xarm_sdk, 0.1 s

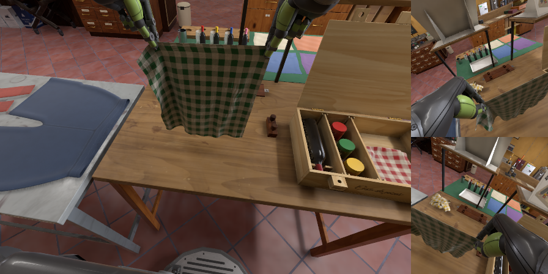R 506 -69 352, 0 24 -97, 100 -2 -1, 0, tips 15 40 124, 17 50 125, 7 45 63, -10 43 56, -22 42 51. L 508 189 355, 0 -31 -95, -100 0 0, 0, tips 17 -40 125, 17 -53 126, 6 -44 72, -10 -41 64, -22 -39 58. Base. Head 8 50. Camera 99 12 529, 63 9 -77, 14 -99 0
right.set_servo_cartesian([506.0, -68.5, 352.0, -179.6, -13.9, 88.9])
right.set_gripper_position(0)
right.move_thumb(15.0, 40.3, 124.5)
right.move_index(16.9, 49.8, 125.0)
right.move_middle(6.6, 45.1, 62.5)
right.move_ring(-10.1, 43.4, 55.8)
right.move_little(-21.8, 41.6, 51.0)
left.set_servo_cartesian([507.5, 189.4, 355.1, 179.9, -18.3, -90.0])
left.set_gripper_position(0)
left.move_thumb(16.7, -40.2, 125.3)
left.move_index(17.1, -53.2, 126.2)
left.move_middle(6.4, -43.6, 71.6)
left.move_ring(-9.6, -40.8, 63.7)
left.move_little(-21.5, -39.5, 58.1)
base.move(0.0, 0.0, 0.0)
head.move(8.1, 50.0)

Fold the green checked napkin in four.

right.set_servo_cartesian([506.1, -70.0, 352.2, -179.6, -13.8, 88.9])
right.move_thumb(17.6, 60.5, 116.2)
right.move_index(20.6, 31.7, 116.6)
right.move_middle(6.6, 44.8, 63.1)
right.move_ring(-10.2, 43.7, 55.5)
right.move_little(-21.4, 41.6, 51.0)
left.set_servo_cartesian([507.8, 191.5, 355.4, 179.9, -18.3, -89.9])
left.move_thumb(14.8, -46.6, 123.8)
left.move_index(17.5, -47.3, 124.4)
left.move_middle(6.4, -43.6, 71.7)
left.move_ring(-9.6, -40.8, 63.2)
left.move_little(-21.2, -39.5, 57.7)
